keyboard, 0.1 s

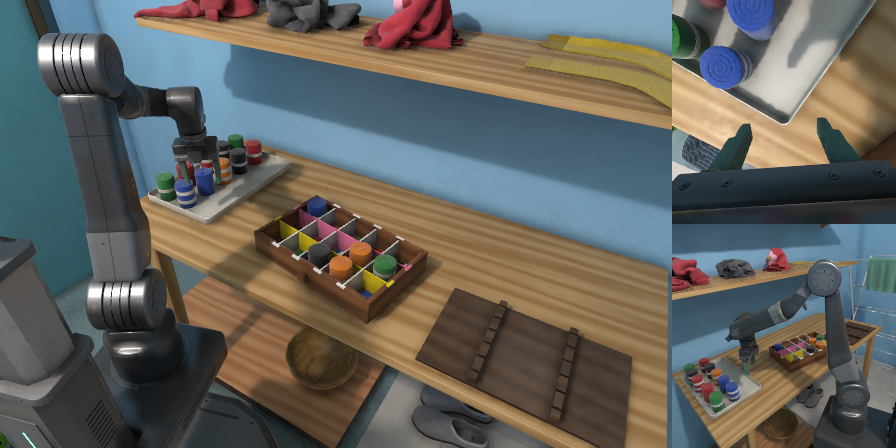R -364 637 1061, 0 100 4, 99 -1 11, 74. Base. Camera 768, 0 60 80, 100 -1 0

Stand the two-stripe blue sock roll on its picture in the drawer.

> a18 f1 w14 k1
